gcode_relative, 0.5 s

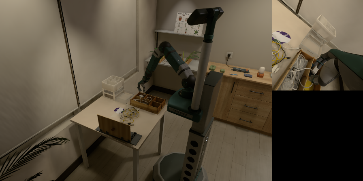R 583 -151 174, -16 -4 -99, 97 -19 -15, 33, tips 15 23 124, 24 71 126, 6 70 125. Base. Camera -329 1239 1151, 50 -70 -51, -82 -58 0

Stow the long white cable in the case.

G91 G1 X-34.5 Y-45.3 Z12.1 A7.0 B17.3 C-11.5 S32.9
